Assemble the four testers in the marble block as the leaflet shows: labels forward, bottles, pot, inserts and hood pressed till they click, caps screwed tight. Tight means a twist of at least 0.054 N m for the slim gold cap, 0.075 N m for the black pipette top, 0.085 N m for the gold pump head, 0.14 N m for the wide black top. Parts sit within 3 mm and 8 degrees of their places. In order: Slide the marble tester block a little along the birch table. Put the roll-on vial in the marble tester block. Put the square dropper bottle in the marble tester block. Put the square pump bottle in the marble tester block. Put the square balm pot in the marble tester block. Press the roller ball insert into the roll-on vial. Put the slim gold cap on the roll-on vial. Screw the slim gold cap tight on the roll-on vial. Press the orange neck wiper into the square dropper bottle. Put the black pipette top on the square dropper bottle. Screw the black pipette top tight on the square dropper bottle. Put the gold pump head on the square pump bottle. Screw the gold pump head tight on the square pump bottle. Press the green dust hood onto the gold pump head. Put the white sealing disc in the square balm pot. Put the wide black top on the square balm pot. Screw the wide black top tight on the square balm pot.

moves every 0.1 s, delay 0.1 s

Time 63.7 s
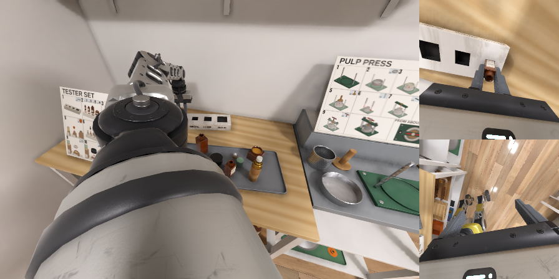C543 R584542189500600500537500407110e552491125 L464614422500600500400500505021e460536355 E568543

L501504499
L501499499
L501498500
hold
hold
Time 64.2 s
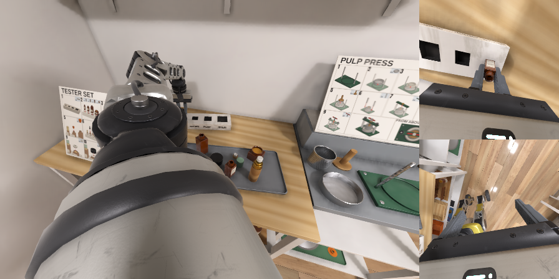C543 R584542189500600500537500407110e552491124 L465614422500600500400500505021e459535353 E568543

hold
L500500500500500500500
hold
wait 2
L500500500500500500525
hold
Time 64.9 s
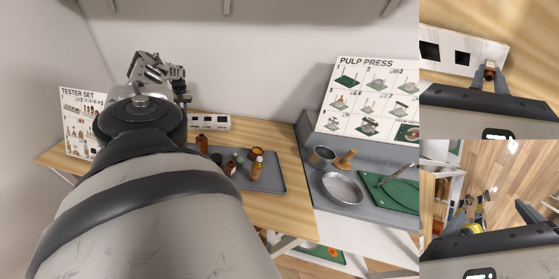C543 R584542189500600500537500407110e552491124 L464614422500600500400500505021e459535354 E568543

hold
hold
L500499500
L501489498
L503477496500500499500
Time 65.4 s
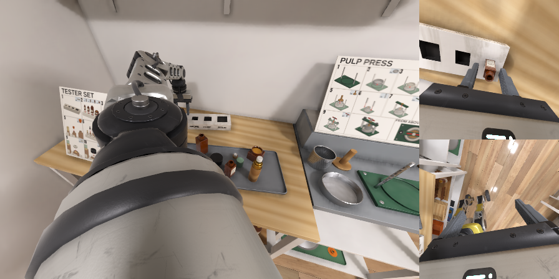C543 R584542189500600500537500407110e552491124 L465613422500600500400500505046e459535354 E568543

L508468489500505499500
L513463479500511500500
L520470469500521500500
L525484461500531500500
L528495456500536500500
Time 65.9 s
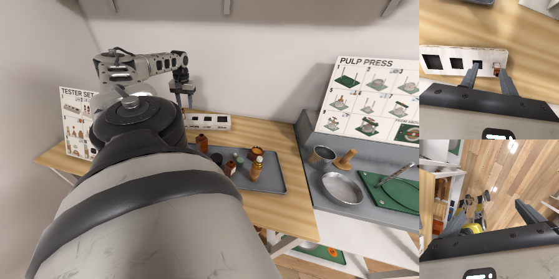C543 R584542189500600500537500407110e552491124 L472597411501600501404501529046e443533347 E568543

L530500454499538500500e482502486
L530501453499538500500
L530502453499538500500
L529502453498538500500
L530502454498537500500
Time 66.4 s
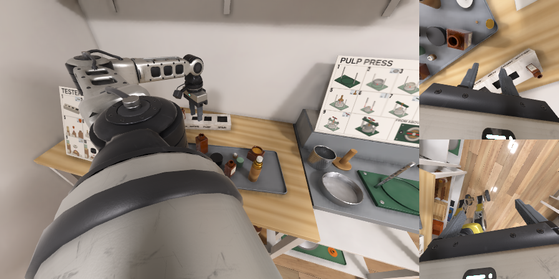C543 R584542189500600500537500407110e552491124 L488596386500600501446499584046e433533339 E568543

L530503454499537500500e502501500
L530502453499538500500e504501504
L530501454499538500500e509500507
L529502454499537500500e512500510
L529502455499537500500e516500512
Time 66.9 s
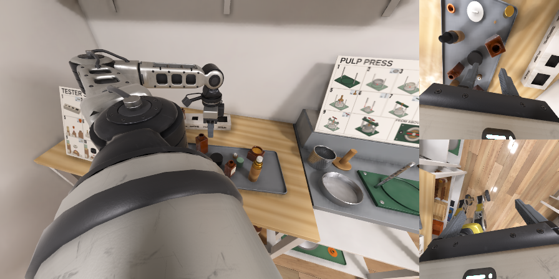C543 R584542189500600500537500407110e552491124 L504596361500600501515499599046e434533340 E568543

L529502455499536500500e522500516
L528507456499534500500e527499517
L527515459499532500500e532500519
L519520471499521500500
L510522485
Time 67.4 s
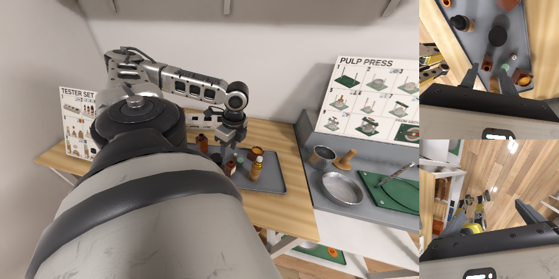C543 R584542189500600500537500407110e552491124 L519601337500600500571500570046e448533349 E568543

L503516494500501499500
L501507499
L500502500
hold
hold
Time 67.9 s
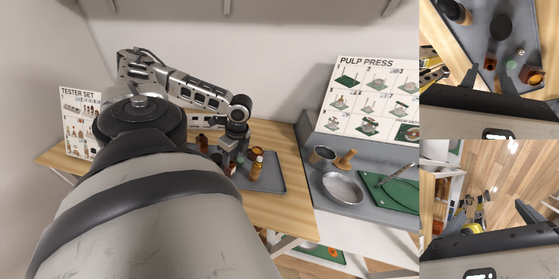C543 R584542189500600500537500407110e552491124 L520607335500600500573500568046e453533352 E568543

L501509501
L502519502500499500500
L501522502
L500519501
L500514500
